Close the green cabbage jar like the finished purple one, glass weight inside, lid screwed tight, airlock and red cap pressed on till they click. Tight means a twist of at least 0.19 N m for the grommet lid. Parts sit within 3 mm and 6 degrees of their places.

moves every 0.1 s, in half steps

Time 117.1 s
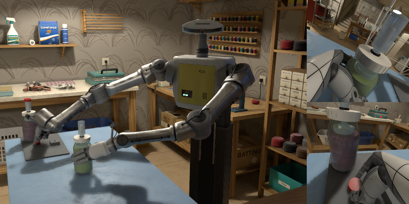C513 R336660686456590504510500599020t514523634i516571635m506547577r489544569e424595710 L417647604432550554562500578078t511497634i525405635m507402635r489402631e551603585

Rt502525493i504477492m500500497r500500497 Lt499479500
Rt502527493i504475491m500500497r500500497 Lt498480500i500508500m500505500
Rt502526493m500500497r500500497 Lt498481500
R507482495500496500500t502526493m500500497r500501497 Lt498480499
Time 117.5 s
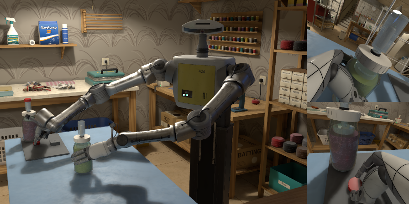C513 R336660686456590504510500599020t514523634i518571635m506547573r489544565e424595710 L417647604432550554562500578078t511498634i525405635m507402635r489402631e551603585

R512462488500490500500t502527493m500500497r500501497e493478519 Lt498480499
R522440475500480500500t502527493m501500497r500501497e489466537 Lt498480500
R530424462500472500500t502527493m501500497r500501497e490460545 Lt498481500i499507500r500503500
R543420449500466500500t502527493m500501497e492460545 Lt498483500i499506500m499504499
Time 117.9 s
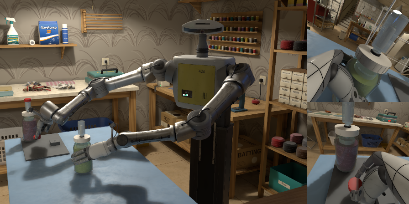C513 R341647679456590497494500600020t514523634i518571635m507547570r489545561e422588719 L417647604432550554562500578078t511498634i525405635m507402635r489402631e552603585

R554426445500462500500t502527493r500501499e494460544 Lt498484500
R561432442500462498500t502527493r500501499 Lt498484500i500506500m500504500
R565434442500462498500t502526493m500501499 Lt498484500
R565436440498462498500t502526493 Lt498485500
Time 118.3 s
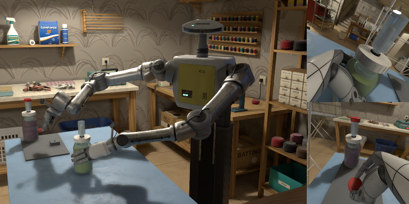C513 R354634666458590486467499594020t514523634i518571635m507549568r489546560e421580728 L417647604432550554563500578079t511498634i525404635m507402635r489402631e551603585

R567440441498460498500t503527492 Lt498485500
R571440439498460500500t503527492 Lt498485500
R571440439500462500500t503527493e496472501 Lt498485500
R572442435500462498500t503526493 Lt498485500i499505500
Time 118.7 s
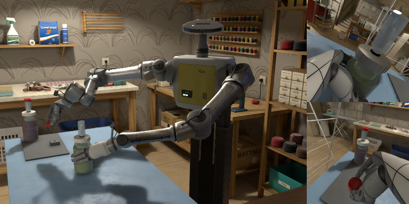C513 R368621653463590475442499581020t514524634i518571635m507549567r489546560e421574731 L417647604432550554562500578079t511498634i525404635m507402635r489402631e551603585

R572444435500462498500t503526493 Lt498485500
R574446434498462498500t503526493 Lt498485500
R576448434498464500500t503526493 Lt498485500
R576450434500464500500t503526493e494486471 Lt498485500
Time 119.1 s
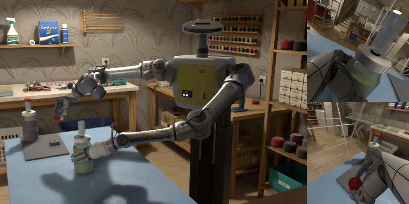C513 R384611639472590466422500563020t514523634i518571635m507549567r489546560e420571729 L417647604432550554562500578079t511498634i525404635m507402635r489402631e551603585

R574452432500464498500t503527492 Lt498485500
R574454430500466498500t503527492 Lt498485500
R576456430498466500500t503526493 Lt498485500
R577460428498468500500t503526493 Lt498485500
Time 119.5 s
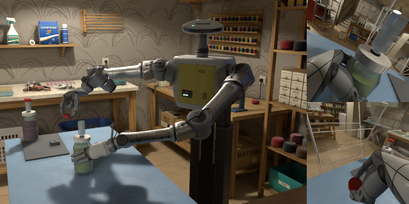C513 R397603626480590461411500545020t514524634i518572635m507549567r489546560e419570721 L417647604432550554562500578079t511498634i525404635m507402635r489402631e551603585

R577466428500468498500t503526493e498502443 Lt498485500
R575474428500470498500t504526493e498498439 Lt498485500
R568480429500474500500t504526493 Lt498485500
R557492439498480500500 Lt498485500
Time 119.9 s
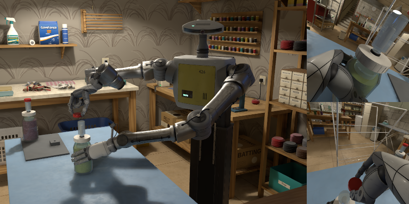C513 R414597609490590458403500523020t514524634i518572635m507549567r489546560e418570708 L417647604432550554562500578079t511498634i525404635m507402635r489402631e551603585

R541500455498486500500 Lt498485500
R524504475 Lt498485500
Lt498485500
R504498501500498500500 Lt498485500
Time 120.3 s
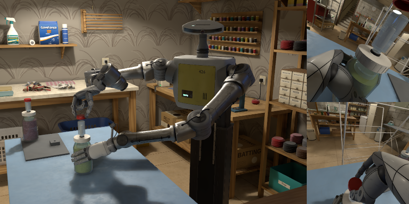C513 R418598604492590457402500519020t514524634i518572635m507549567r489546560e419572702 L417647604432550554562500578079t511498634i525404635m507402635r489402631e551603585

R502498502 Lt498485500
Lt498485500
Lt498486500
Lt498486500
R504500501 Lt498485500
R504508503 Lt498485500
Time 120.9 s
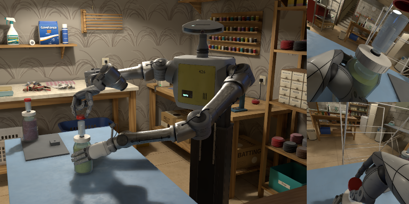C513 R418598604492590457402500518020t514524634i518572635m507549567r489546560e419572703 L417647604432550554562500578079t511498633i525404635m507402635r489402631e551603585

R504514503 Lt498485500
R504516501 Lt498486500
R504514501 Lt498486500
R504514501 Lt498486500
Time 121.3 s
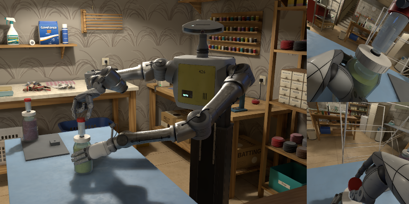C513 R418602604492590457402500518020t514524634i518572635m507549567r489546560e419574703 L417647604432550554562500578079t511498633i525404635m507402635r489402631e551603585

R504516501 Lt498485500
R502518500 Lt498485500
R502516500 Lt498486500
R504514501 Lt498486500
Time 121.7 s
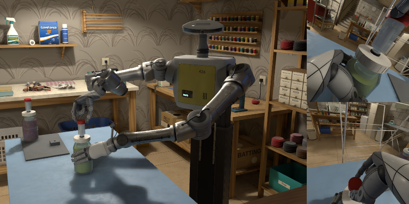C513 R418604605492590457402500518020t514524634i518572635m507549567r489546560e420576704 L418646604432550554562500578079t511498634i525404635m507402636r489402631e551603585

Lt498486500
Lt498486500r500503500
Lt498486500
R502508500 Lt498487500
R502500500 Lt498487500
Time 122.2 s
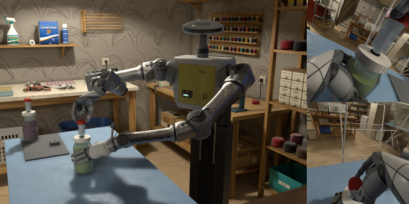C513 R418605605492590456402500518020t514524634i518572635m507549567r489546560e420576704 L418647604432550554562500578079t511498633i525404635m507402636r489401631e551603585

R504494501e498488498 Lt498487500
R504492499e499488496 Lt498487500
R504490501e501498494 Lt498486500m499503499
Rt506526493e500500498 Lt498487501
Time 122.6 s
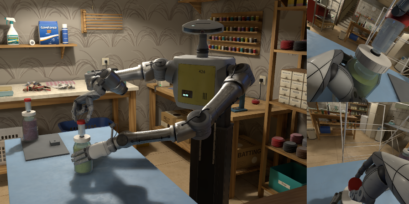C513 R418604604492590457402500518020t514524634i518572635m507549567r489546560e419575704 L417647604432550554562500578079t511498633i525404635m507402635r489402631e551603585

R504492501 Lt498487501i500504501
Lt498486500m500503500
Lt498482500i500507500m500504500r500503500
Rt504517496i501483495 Lt499487500i500505500m500503500r500502500
Rt501504499i500496499 Lt500497500i500501500m500501500r500501500
Rt500499500i501500500 Lt500501500i500499500m500499500r500499500
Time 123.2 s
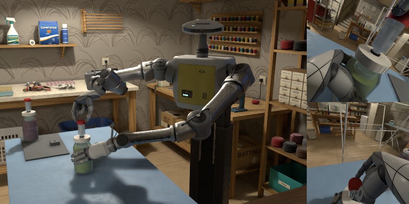C513 R418604604492590457402500518021t514524634i518572635m507549567r489546560e419574704 L417647604432550554562500578079t511498634i525404635m506402635r489402631e551603585

Ri501500500 Lt500501500i500499500
Ri501500500 Lt500501500i500499500m500499500r500499500
Rt500499500i500501500 Li500498500m500499500r500498500
Rt500497500i500503500 Lt499503500i500496500m500496500r500496500
Rt499494500i499509500m500499505r500498504 Lt499506500i500491500m500493500r500492500
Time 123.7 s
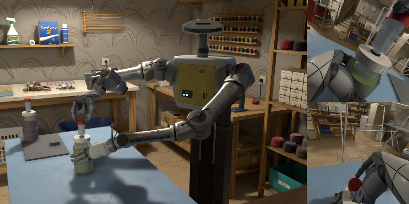C513 R418603604492590457402500518025t514521634i519575636m507549567r489546560e419574704 L418647604432550554562500578085t510501633i525401635m506399635r489399631e551603585

Rt499494500i498510500m500498508r500499506 Lt499509500i499492501m500490500r500491500
Rt499497500m500498508r500499506 Li500491500m500492500r500492500
Rm500500506r500499506
Rm500500505r500499505 Li500497499
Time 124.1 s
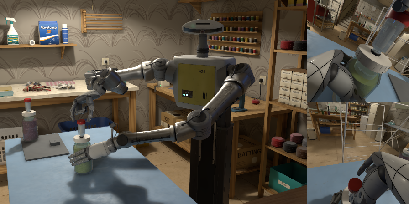C513 R418603604492590457402500518034t513516634i517585636m507547576r489544567e419574704 L418647604432550554562500578104t509510633i525389635m507389635r489389631e551603585

R502490500r500499504 L510496499
R502470500 L522492489
R509448507m500500501 L536488477
R527432524e492446511 L547486468
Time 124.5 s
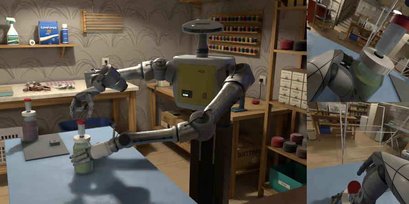C513 R419598605492590457402500518034t513516634i517585635m507547580r489543571e419572703 L421646601432550554562500578104t509510633i525388635m507389635r489388631e555603582

R544432547e493438521 L553484465
R558450565e495448534 L555482465
R561470569e497450538 L553482465
R551488556e498460530 L551486465
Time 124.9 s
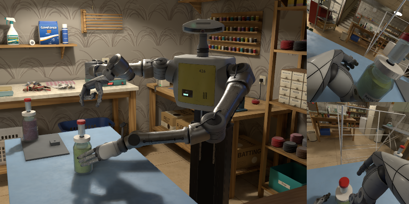C513 R429587617492590456402500518034t513516634i517585635m507547580r489543571e418560710 L432642593432550554562500578104t509510633i525388635m507388635r489388631e566602573

R535494535e500480514 L549486464
R518498517e501494504 L541488469
L531490480
L517496494
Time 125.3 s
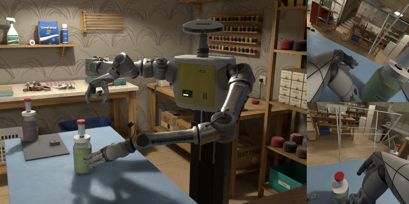C513 R433587621492590457402500518034t513516634i517585635m507547580r489543571e418557713 L440640587432550554562500578104t509510633i525388635m507388635r489388631e574600567

L508496501
hold
R504496501
hold
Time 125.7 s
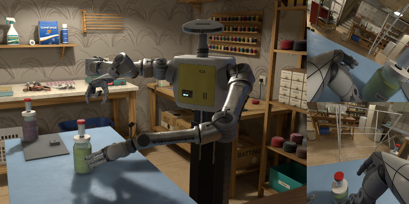C513 R433587622492590457402500518034t513516634i517585635m507547580r489543571e418557713 L440640587432550554562500578104t509510633i525388635m507388635r489388631e575599567

hold
hold
hold
hold
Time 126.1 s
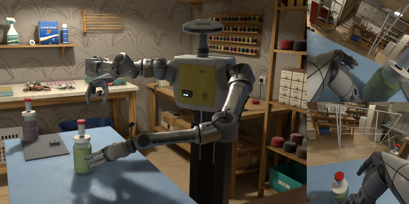C513 R433587621492590457402500518034t513516634i517585635m507547580r489543571e418556713 L440640586432550554562500578104t509510633i525388635m507388635r489388631e575599567

hold
hold
hold
hold
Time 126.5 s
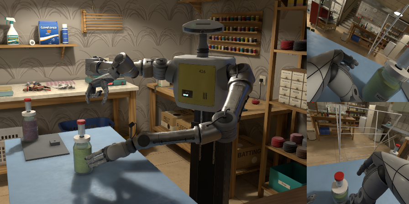C513 R433587621492590457402500518034t513516634i517585635m507547580r489543571e418556713 L440640586432550554562500578104t509510633i525388635m507388635r489388631e575599567

done
